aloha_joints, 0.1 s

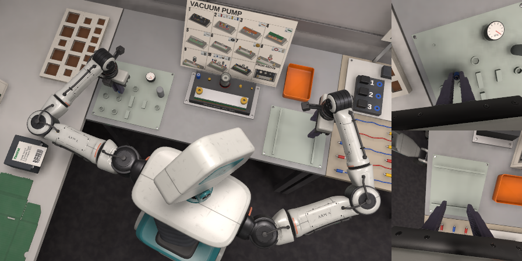R joints 103 49 -86 90 99 -104 120, 490 -277 982, 0 0 -100, 98 22 0, 56. L joints 90 97 -86 112 91 -94 -158, 328 490 880, 0 0 -100, 11 -99 0, 15. Torso joints 294. Base. Camera -69 -76 2267, 26 14 -96, 45 -89 -1
[1.564, 1.686, -1.497, 1.960, 1.594, -1.633, -2.760, 0.12, 1.794, 0.850, -1.500, 1.575, 1.726, -1.808, 2.097, 0.44, 0.294, 0.000, 0.000, 0.000]

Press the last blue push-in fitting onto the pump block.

[1.589, 1.673, -1.448, 1.957, 1.618, -1.701, -2.749, 0.00, 1.793, 0.850, -1.500, 1.575, 1.726, -1.808, 2.097, 0.44, 0.294, 0.000, 0.000, 0.000]
